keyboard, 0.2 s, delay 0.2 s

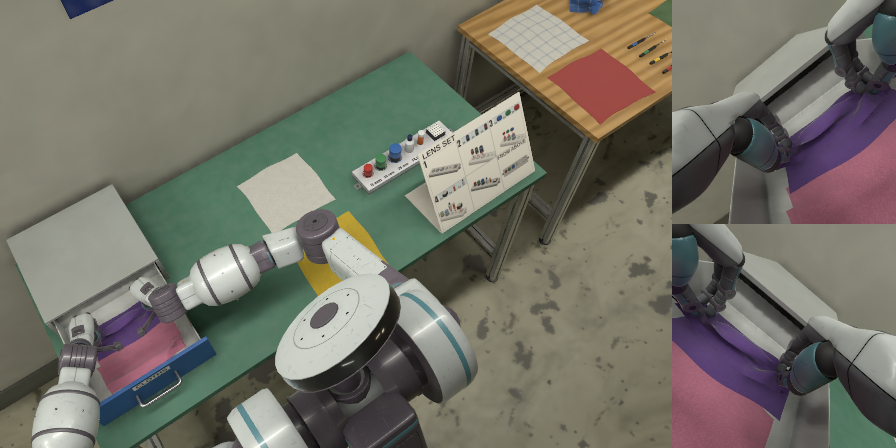R -635 1680 794, -11 98 14, -71 -17 69, 0, tips 21 51 152, 30 68 154, 6 66 154. L -783 1678 685, -11 98 14, 46 17 -87, 0, tips 22 -52 151, 30 -70 155, 6 -66 152. Base. Camera 1742, -4 85 53, 100 5 0

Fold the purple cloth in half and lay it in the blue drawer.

-
